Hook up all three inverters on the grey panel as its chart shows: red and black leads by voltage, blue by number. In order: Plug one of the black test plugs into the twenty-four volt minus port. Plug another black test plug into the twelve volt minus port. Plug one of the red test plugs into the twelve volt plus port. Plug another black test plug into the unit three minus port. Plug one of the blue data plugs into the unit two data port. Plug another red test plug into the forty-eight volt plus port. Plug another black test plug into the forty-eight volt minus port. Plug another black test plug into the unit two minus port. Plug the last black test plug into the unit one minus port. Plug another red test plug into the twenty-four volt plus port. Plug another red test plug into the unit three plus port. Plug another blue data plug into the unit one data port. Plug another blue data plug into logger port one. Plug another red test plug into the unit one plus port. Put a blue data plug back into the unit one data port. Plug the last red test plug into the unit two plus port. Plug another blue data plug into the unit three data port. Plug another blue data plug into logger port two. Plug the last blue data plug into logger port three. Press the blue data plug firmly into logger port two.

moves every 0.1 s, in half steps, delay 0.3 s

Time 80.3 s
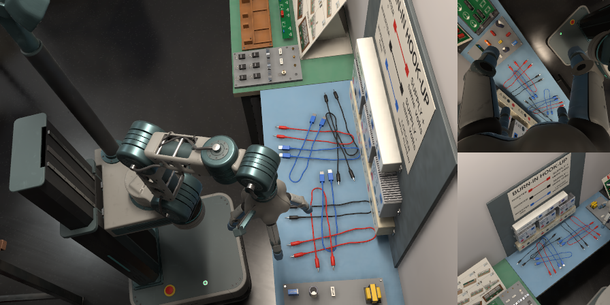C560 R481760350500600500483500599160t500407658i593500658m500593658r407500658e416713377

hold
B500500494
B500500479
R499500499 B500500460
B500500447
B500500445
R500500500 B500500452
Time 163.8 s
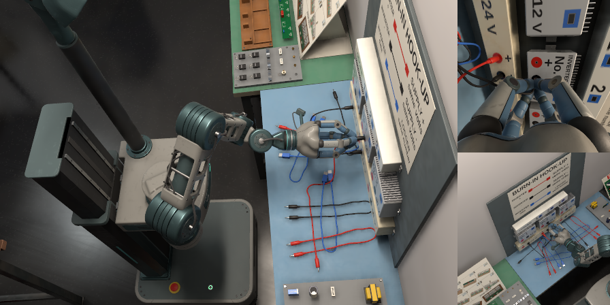C560 R539798421599517503514431429000t500491658i510500658m500510658r491500658e443734402

R477480498498500528500t500492501i510500501m500510501r490500501
R474480498497498524500t500493501i508500501r492500501
R472482498494496516500t500501500i501500500m500501500r499500500
R462486498489490515500m500499500r501500500
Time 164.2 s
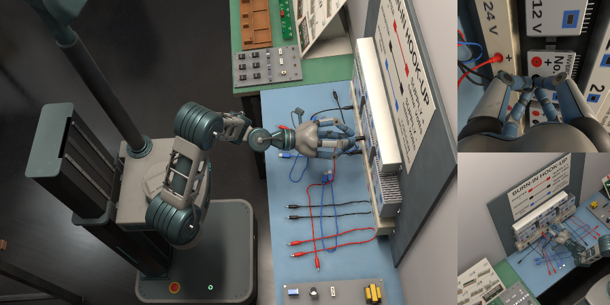C560 R537796421597524502518431430023t500478657i520500657m500520657r479500657e440727397

R447490490483484522500t500501500m500500501r501500500
R431504478475476531500t500505498i492500497m500492497r509500497
R422522470468464541500t500501500i498500500m500498500r502500500
R423548460464452548500t500506498i491500497m500490496r509500496
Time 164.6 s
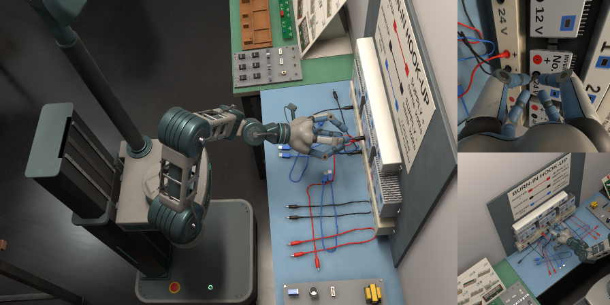C560 R530794420593537505531431435028t500477657i524500657m500524657r476500657e433719386

R430564452465442550500t500498501i503500501m500502501r498500501
R452572451470434548500t500499501i502500502
R479574454477430544500i504500502
R514576455486428539500r497500501e583520498
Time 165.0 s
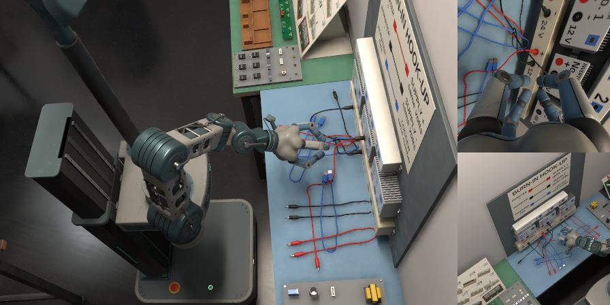C560 R514801413575564517565433465018t500480656i519500655m500518655r482500655e422713367

R537576453495428536500m500501501e628542487
R546570453500434530500
R545560460504444522500
R533544473505460515500
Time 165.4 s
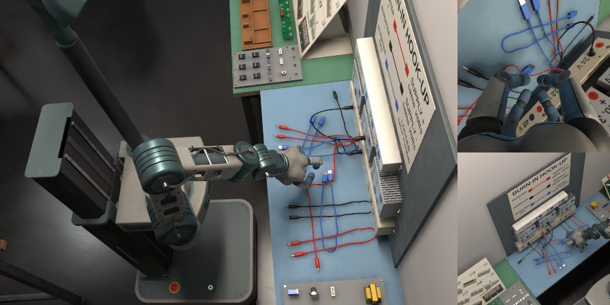C560 R510817405540585534588454514024t500478658i522500657m500522657r479500657e436717365

R519532482503474508500
R508526491502488504500
R503528497
R501534499
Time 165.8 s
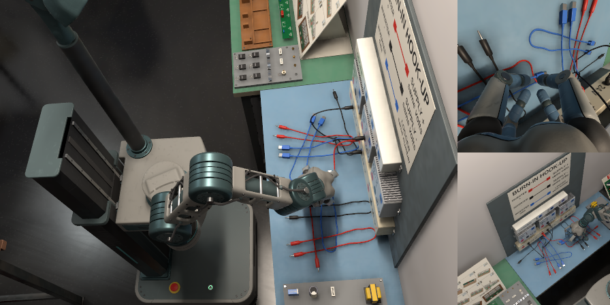C560 R517828398512588545583466545025t500478658i522500657m500522658r478500657e456727360

R500538500
R501538501
R500530500t500505500i495500500m500495500r504500500
R499518499
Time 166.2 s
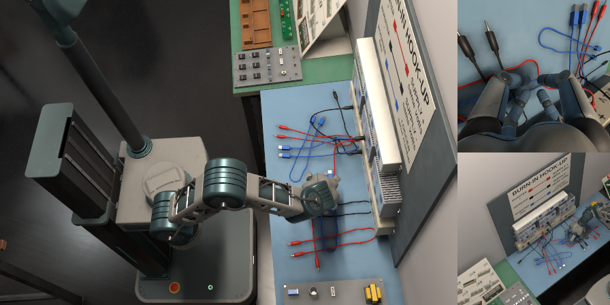C560 R517834397509588546582467547025t500478658i522500657m500522658r478500657e461730360

Rt500503501m500495500r502500501
Rt500502501i495500500m500495500r501500502
R500510503t500502502i495500500m500495500r501500502
Rt500502501i495500500m500495500r501500502
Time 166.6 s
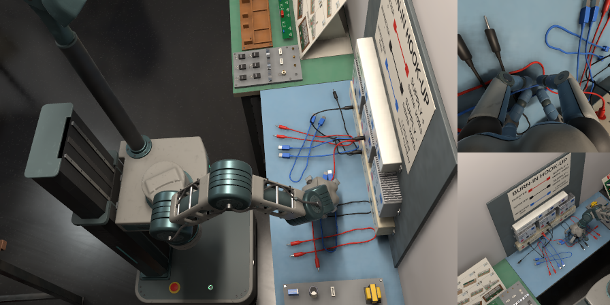C560 R518838397510588546582466547014t500486656i518500657m500518658r484500655e462732360

Ri495500500m500494500r502500502
Rt500498501i495500500m500494500r503500501
Ri495500500m500494500r498500501
Rt500498500i494500499m500493499
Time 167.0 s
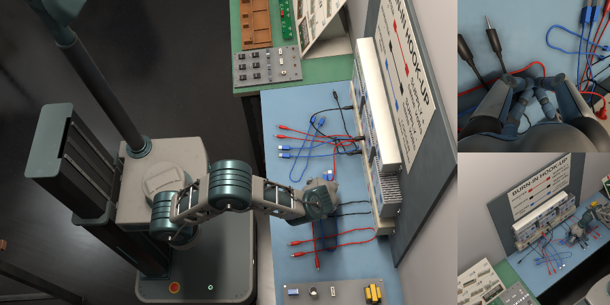C560 R518838397510588546582467547006t500488657i513500658m500513658r486500657e462732359

Ri493500499m500492498
Ri492500499m500491498
Ri491500498
Rt500503499i487500493m500487493r505500498
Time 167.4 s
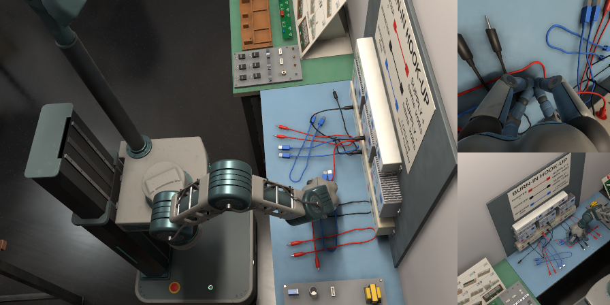C560 R518838397510588546582467547003t500488657i512500659m500510659r487500656e462732360

Rt500515492i469500479m500469479r523500487
Rt500525483i456500462m500456461r537500472
Rt500528480i452500456m500452455r540500466
Rt500526481
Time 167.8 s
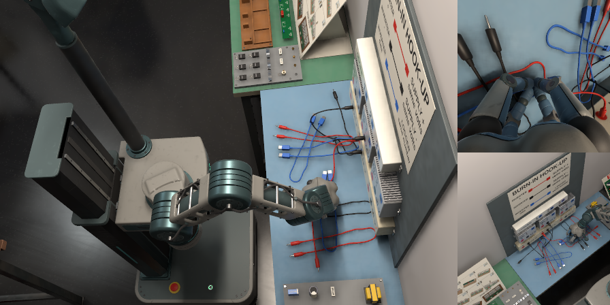C560 R518838397510588546582467547002t500488656i510500660m500509660r487500656e462732360

hold
Ri454500457r537500468
hold
hold
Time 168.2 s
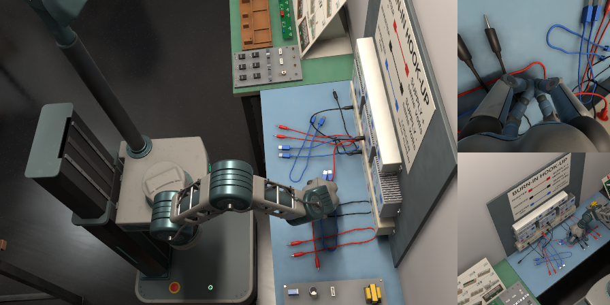C560 R518839397510588546582467547000t500491655i509500659m500508660r490500655e463732360

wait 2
R499502501
R497490500
R496478496500498500500
R492474482500492500500t500523483i456500460m500455459r535500471
R491482465500488500500t500519488i462500470m500461469r529500479
R491496454500484500500t500514492i469500478m500468477r522500486
